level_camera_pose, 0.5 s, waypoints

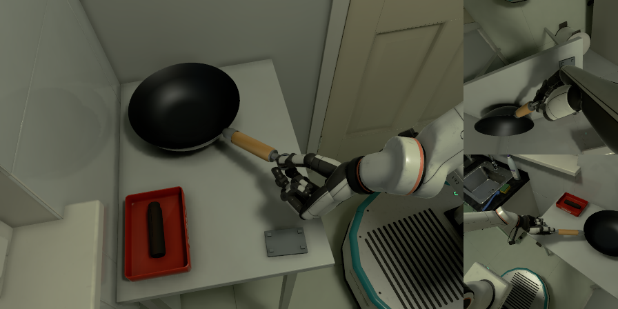R 59 683 410, -71 25 66, -4 92 -40, 0, tips 20 60 174, 32 72 175, 12 85 180, -15 61 79, -31 59 72. Base. Camera 1611, -7 84 54, 100 8 0
R515671352429525566496592460000t500500500i500500500m500500500r500500500l500500500 B500500500

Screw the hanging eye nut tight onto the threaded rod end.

R515671353429525566496592460034t501479503i502522503m498508498r501496513l501497511
